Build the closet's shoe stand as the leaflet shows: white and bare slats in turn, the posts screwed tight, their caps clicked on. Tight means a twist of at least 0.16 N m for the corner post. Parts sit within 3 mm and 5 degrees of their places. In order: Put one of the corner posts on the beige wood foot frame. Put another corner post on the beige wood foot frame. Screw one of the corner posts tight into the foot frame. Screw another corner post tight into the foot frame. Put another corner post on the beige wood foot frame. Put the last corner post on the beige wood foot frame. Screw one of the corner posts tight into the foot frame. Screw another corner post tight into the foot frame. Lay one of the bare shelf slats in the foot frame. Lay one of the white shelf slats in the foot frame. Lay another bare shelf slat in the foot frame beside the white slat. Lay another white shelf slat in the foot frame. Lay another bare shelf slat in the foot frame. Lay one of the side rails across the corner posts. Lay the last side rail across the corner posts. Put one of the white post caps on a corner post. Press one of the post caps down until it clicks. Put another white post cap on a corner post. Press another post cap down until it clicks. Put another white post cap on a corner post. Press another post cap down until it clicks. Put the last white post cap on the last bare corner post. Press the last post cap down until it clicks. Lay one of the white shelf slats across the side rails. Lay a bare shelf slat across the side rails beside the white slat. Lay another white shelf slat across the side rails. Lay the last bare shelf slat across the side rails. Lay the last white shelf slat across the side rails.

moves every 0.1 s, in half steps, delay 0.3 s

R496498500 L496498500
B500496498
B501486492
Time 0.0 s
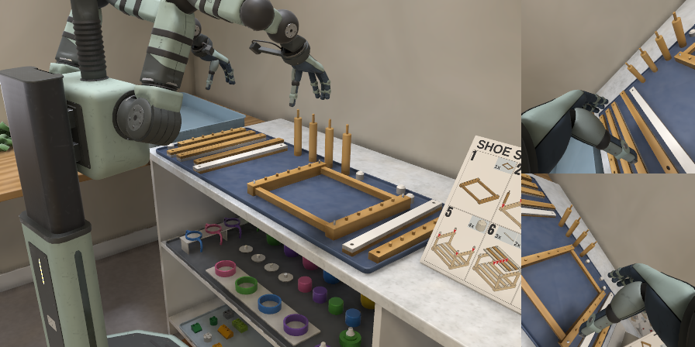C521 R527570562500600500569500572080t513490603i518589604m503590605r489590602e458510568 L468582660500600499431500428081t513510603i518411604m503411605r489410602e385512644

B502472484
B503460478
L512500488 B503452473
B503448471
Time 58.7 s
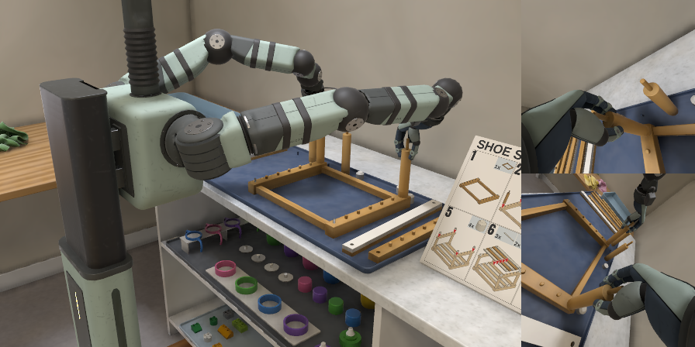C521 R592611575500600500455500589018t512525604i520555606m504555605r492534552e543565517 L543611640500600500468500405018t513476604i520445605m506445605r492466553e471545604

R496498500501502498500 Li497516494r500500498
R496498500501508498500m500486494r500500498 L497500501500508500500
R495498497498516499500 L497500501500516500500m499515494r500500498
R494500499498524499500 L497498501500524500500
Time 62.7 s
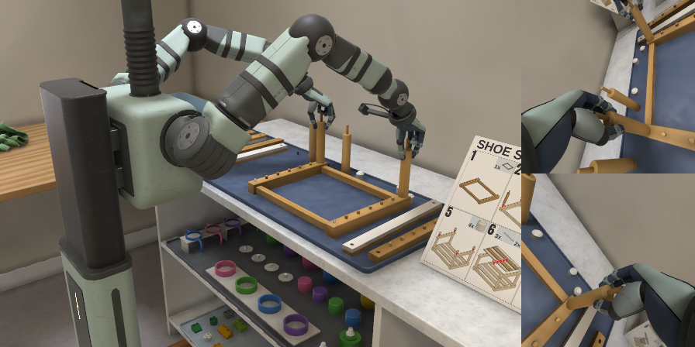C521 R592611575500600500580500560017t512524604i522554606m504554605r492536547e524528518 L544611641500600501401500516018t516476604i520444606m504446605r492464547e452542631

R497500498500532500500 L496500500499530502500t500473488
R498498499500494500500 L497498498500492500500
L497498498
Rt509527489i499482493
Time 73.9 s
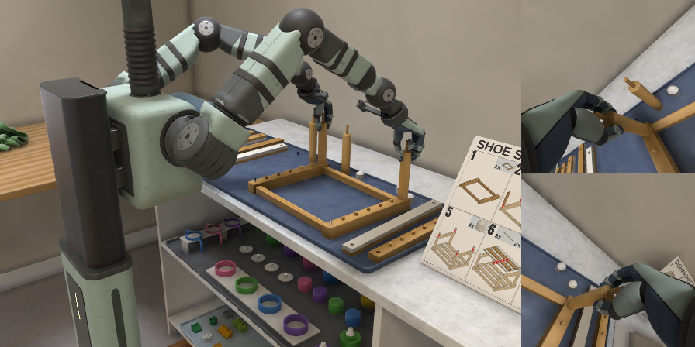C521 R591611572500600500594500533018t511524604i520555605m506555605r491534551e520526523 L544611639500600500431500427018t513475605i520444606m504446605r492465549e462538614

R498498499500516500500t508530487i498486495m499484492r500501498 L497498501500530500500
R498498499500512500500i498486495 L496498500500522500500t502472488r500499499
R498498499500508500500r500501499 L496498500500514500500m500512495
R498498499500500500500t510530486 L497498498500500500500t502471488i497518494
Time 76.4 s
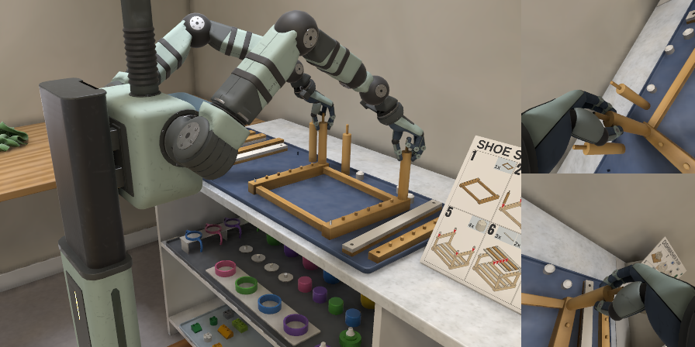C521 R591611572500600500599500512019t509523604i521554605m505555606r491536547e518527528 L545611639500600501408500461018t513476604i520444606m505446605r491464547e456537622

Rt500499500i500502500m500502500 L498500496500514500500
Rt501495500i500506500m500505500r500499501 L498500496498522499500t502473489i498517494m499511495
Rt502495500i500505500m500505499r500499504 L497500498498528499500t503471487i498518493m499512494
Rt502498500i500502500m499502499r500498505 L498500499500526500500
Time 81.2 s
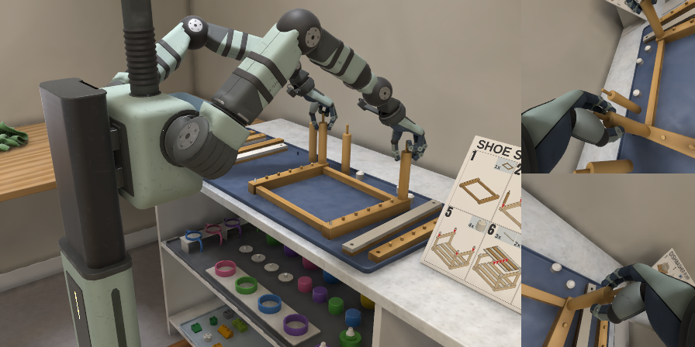C521 R591611572500600500597500525033t512516604i520562605m505563606r491534555e519527525 L545611639501600500400501499023t515478604i520441606m503444605r491464547e453539628

R488436516500480500500 L485456558500488500500t499502500i500499500m501498501r500501504
R483424534500474500500t500498500i500502500m500502500 L481460581499478502500t499505500i500495500m501495501r500501504
R471432557500468500500t500495500i500505500m500505500 L480482590499472502500m501496500r500501504
R463450576500468500500 L483508585501470503500
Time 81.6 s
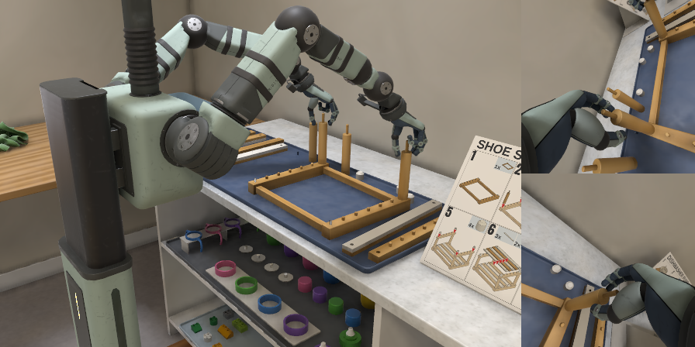C521 R590603574500600500594500534033t512516604i520562605m505563606r491534555e517523522 L543605646500600500400500495034t513484604i520438605m505437605r492465552e451538628

R459470587500470500500 L489524558502478501500
R455486590502472501500 L493532528500488500500
R455496590502474501500 L496520507
R455502590501476498500 L497506498
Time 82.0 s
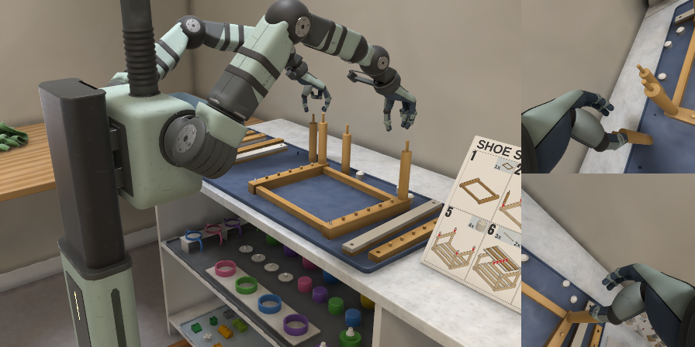C521 R584592587500600500585500552042t512512604i520567605m505567606r491534555e513522526 L540604662499600499403499477044t513489604i520433605m506433605r492466556e451541630

R455512590501476498500
R456522588502478501500
R458532584502480501500
R460540581500480500500
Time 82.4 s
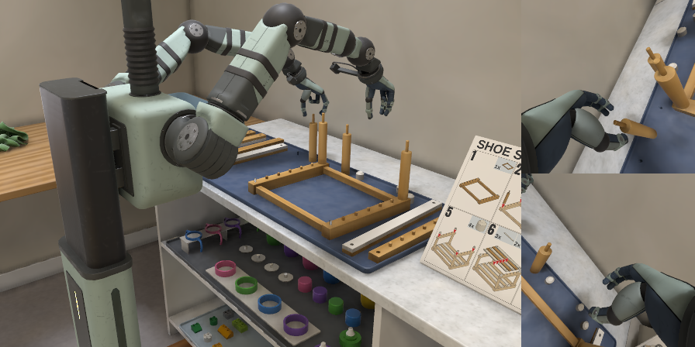C521 R575592607500600500574500568043t512512604i520567605m505567606r491534555e512527535 L540608664499600499404499474044t513489604i520433605m506433605r492466556e451542631

R462546573501482498500
R469548561501486498500
R478540543502490501500
R485528526502494501500
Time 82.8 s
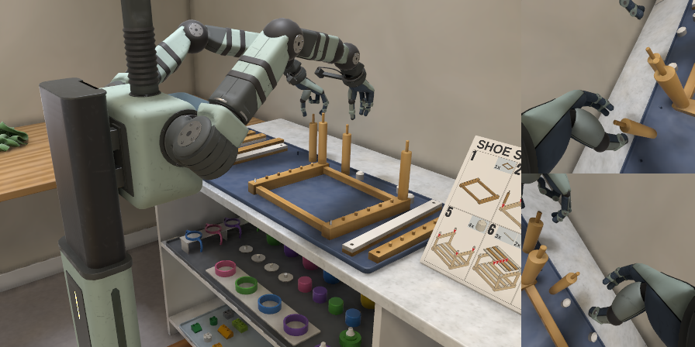C521 R566600626500600500562501579043t512512604i520567605m505567606r491534555e511537547 L540608664499600499404499474044t513489604i520433605m506433605r492466556e451542631

R491512511
hold
hold
R500498496
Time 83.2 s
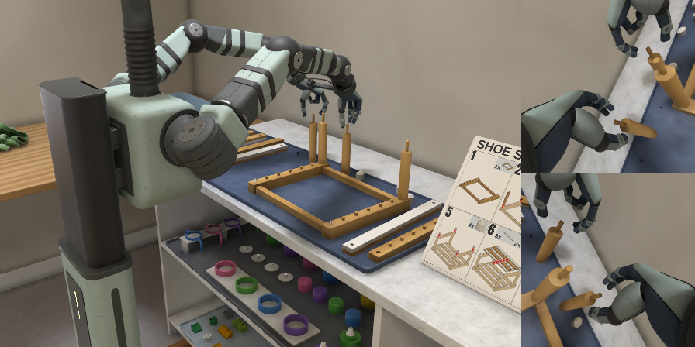C521 R561608635499600500557500582043t512512604i520567605m505567606r491534555e511544552 L540608664499600499404499474044t513489604i520433605m506433605r492466556e451542631

hold
hold
hold
hold
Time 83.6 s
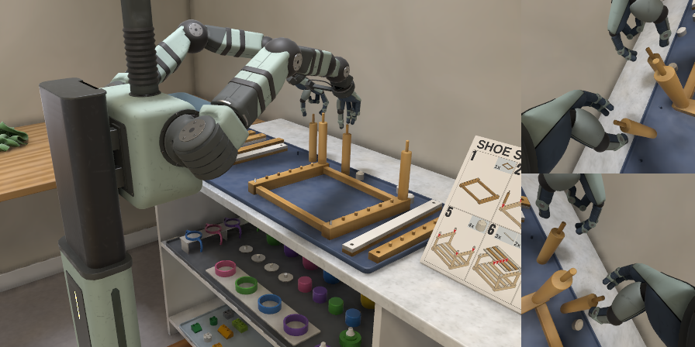C521 R561608635500600501557500582043t512512604i520567605m505567606r491534555e512544552 L540608664499600499404499474044t513489604i520433605m506433605r492466556e451542631

hold
R499498495 L499498495
R500498493 L501498494
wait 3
R499514495 L497514498
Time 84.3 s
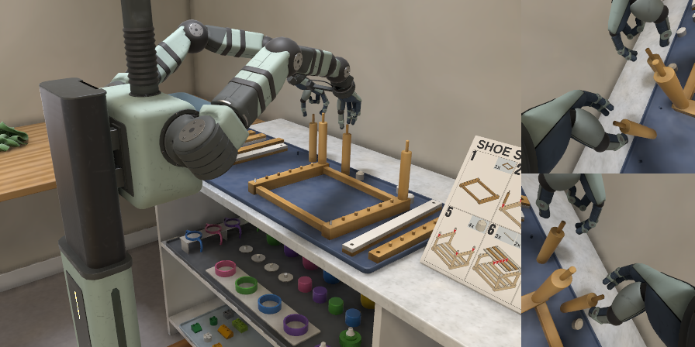C521 R561608634500600501557500582043t512512604i520567605m505567606r491534555e512544551 L540608664499600499404499474044t513489604i520433605m506433605r492466556e452542631

R500528493 L497530498502500501500
R501538494 L497538498
R503538495t500503501i500498500m500498500 L498538499t500497500i500502500m500501500
R500534496t500506501i500495500m500494500 L497534498t500494500i500505500m500505500
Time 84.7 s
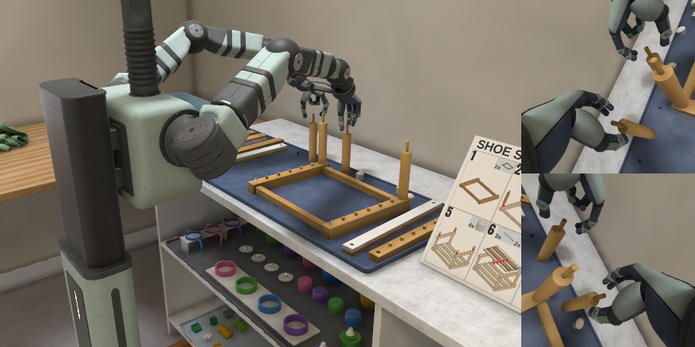C521 R561611634500600501557500582043t512512604i520567605m505567606r491534555e512545551 L540611664499600500404499474044t513489604i520433605m506433605r492466556e452543631

R498524496t500509500i500492500m500491500 L498524496t500491500i500508500m500508500
R498514496t500511500i500490500m500490500 L498514496t500489500i500510500m500510500
Rt500505500i500495500m500494500 Lt500492500i500508500m500508500
Rt500504500i500494500m500494500 Lt500495499i499503499m500503499r500500499
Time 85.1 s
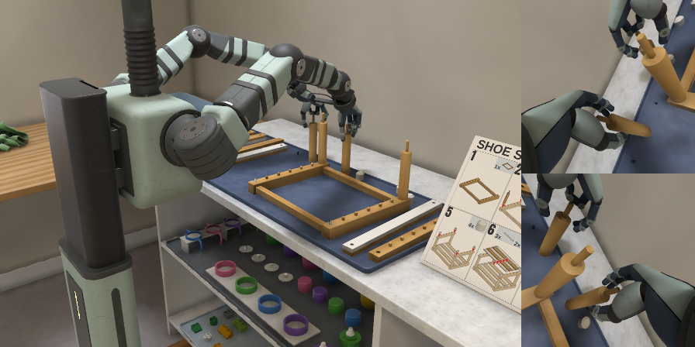C521 R562618634499600501557500582033t512517605i520562605m505562606r491534555e513548552 L540619664499600500403499474034t513484604i520437605m506437605r492466556e453546633

Rt500504499i500497499m500498499 Lt501488496i499506498m499506497r500500497
Rt501513496i499494498m500494497r500500498 Lt502479493i498509497m499510496
Rt502522492i499491497m499491496 Lt502479493i499510497
Rt503523492i499489497m499490496r500500497 Li499511497m500511496r500500498
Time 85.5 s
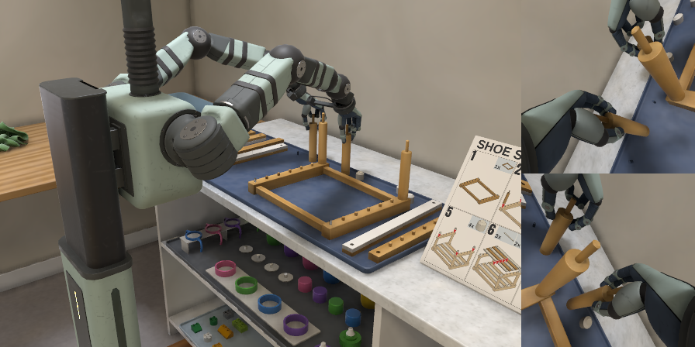C521 R562619634500600501557500582021t512522605i520556606m505556606r491534555e514548552 L540619664499600500404499474021t513477604i520444605m505443605r492466554e453547633

Rt502523491i499488496m500488495 Lr500500498
Ri498487496r500500498 Lt501480493r500500498
Rr500500498 Lr500500498
Rt502522492r500500498
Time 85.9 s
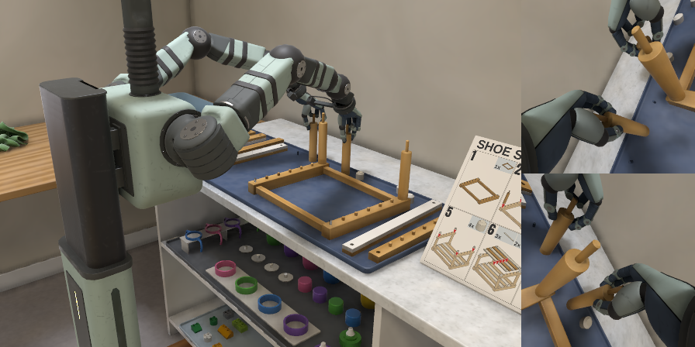C521 R562619634499600501557500582018t513525604i520556605m505555605r491534552e514548552 L540619664499600500404499474019t513476604i520445605m505444604r492466552e453547633

Lr500499498
Rr500501498
hold
R498494496t502521493i498489497m499489496r500501498 L498494496r500499498
R498476496 L498476496
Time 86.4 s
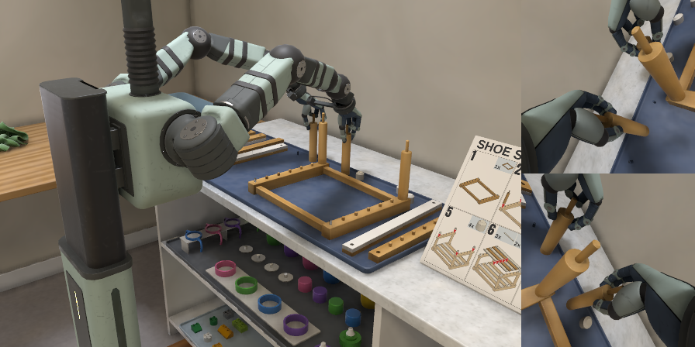C521 R562619634500600501557500582018t513524604i520556605m506555605r491534549e514548552 L540619664499600500404499474019t513476604i520445605m505444604r492465549e453547633

R498450496 L499452497
R501424491 L501424494
R508408482t502519493m499491496r500501499 L507410483
R529430454i499490497 L528430456
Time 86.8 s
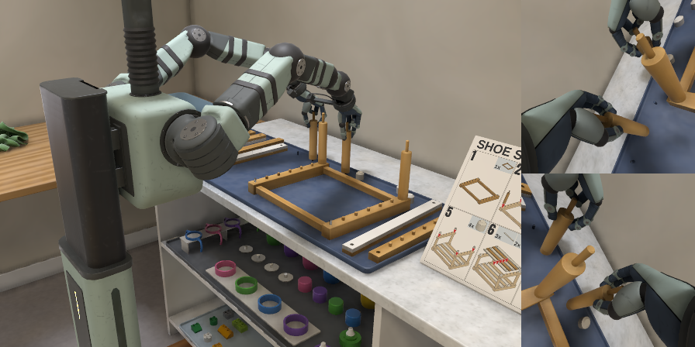C521 R562612634500600500557500582019t512524604i520556605m505555605r491535548e513546552 L540613664499600500404499474019t513476604i520445605m505444604r492464547e452544632

R550462425t502518494 L549462427
R562488409t502519494i499489497 L564486412
R566498406t502520493 L568498410
R562500409 L564500410
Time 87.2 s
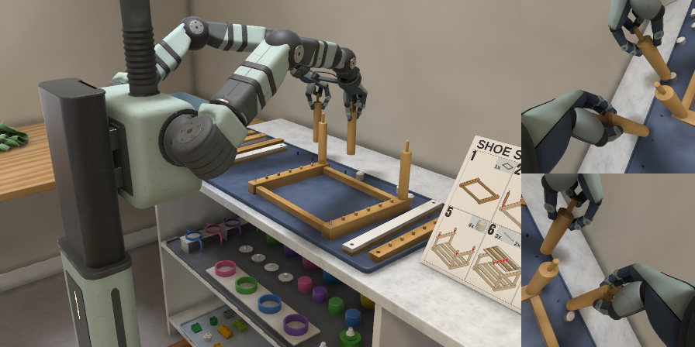C521 R570599623500600501557500582018t513524604i520556605m504555605r491536547e514537544 L548600653499600500404499474019t513476604i520445605m505444604r492464547e456539624

R555498409500498500500 L556500410
R536498405 L535498407501502498500
R509498404500496500500 L507500407500504500500e507496472
R466498416500492500500 L462498422500508500500e473466510
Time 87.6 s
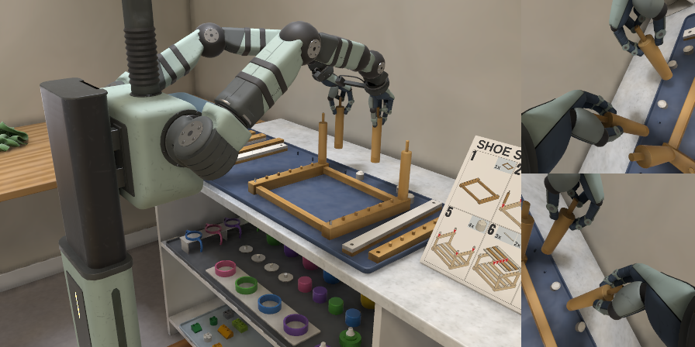C521 R584600603500600501556499583018t513524604i521555605m504555605r491536547e521533532 L562600634499600500403499474019t513476604i520445605m505444604r492464547e467544612

R430498429498490499500 L423496442501512498500e442440536
R414496432498486499500 L400496454499516497500
R417498427500480500500 L393498457498520499500
R425502418499474502500 L396500461499526502500
